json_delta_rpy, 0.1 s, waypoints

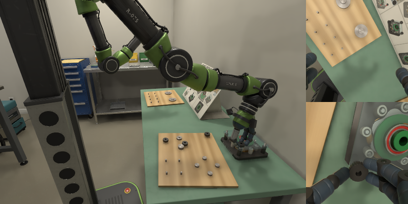R 587 -359 79, 12 0 -99, 99 9 12, 19, tips 0 -18 145, 12 17 147, -12 19 146. L 515 281 306, 18 3 -98, 65 -75 10, 111, tips 0 65 146, 12 -64 147, -12 -64 147. Base. Camera 74 -749 515, 30 86 -41, 94 -34 -3

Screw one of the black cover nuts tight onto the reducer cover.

{"right": {"position": {"x": 1.2, "y": 0.1, "z": 0.1}, "rotation": {"roll": 0.4, "pitch": 0.7, "yaw": -47.2}, "grip": 0.03, "thumb": {"thumb_x": 0.0, "thumb_y": 10.1, "thumb_z": -3.1}, "index": {"index_x": 0.0, "index_y": -9.9, "index_z": -3.2}, "middle": {"middle_x": 0.0, "middle_y": -8.1, "middle_z": -2.7}}, "left": {"position": {"x": 0.2, "y": -1.0, "z": 0.2}, "rotation": {"roll": 0.2, "pitch": 0.0, "yaw": 0.0}, "grip": 0.89, "thumb": {"thumb_x": 0.0, "thumb_y": 0.8, "thumb_z": 0.1}, "index": {"index_x": 0.0, "index_y": -0.6, "index_z": -0.1}, "middle": {"middle_x": 0.0, "middle_y": -0.1, "middle_z": -0.1}}, "base": {"forward": -0.1, "left": 0.9, "turn_left": 0.0}}
